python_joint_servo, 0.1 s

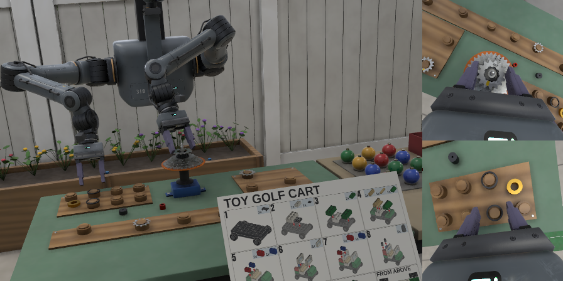R joints 103 58 -115 118 -59 -24 -35, 522 -284 58, 48 0 -88, 0 -100 0, 59. L joints 117 0 -119 92 -72 -13 16, 590 15 156, 62 17 -76, 26 -97 0, 61. Torso joints 340. Base. Camera 1991 -170 581, -94 19 -28, 21 97 -6
right.servo_j([1.798, 1.015, -1.999, 2.056, -1.029, -0.418, -0.617])
right.gripper.move(0.059)
left.servo_j([2.044, -0.008, -2.073, 1.612, -1.249, -0.221, 0.288])
left.gripper.move(0.061)
torso.move(0.340)
base.move(0.000, 0.000, 0.000)

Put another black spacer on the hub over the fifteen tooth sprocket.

right.servo_j([1.782, 1.015, -2.003, 2.048, -1.012, -0.428, -0.629])
left.servo_j([2.040, -0.007, -2.076, 1.615, -1.246, -0.227, 0.290])
left.gripper.move(0.051)
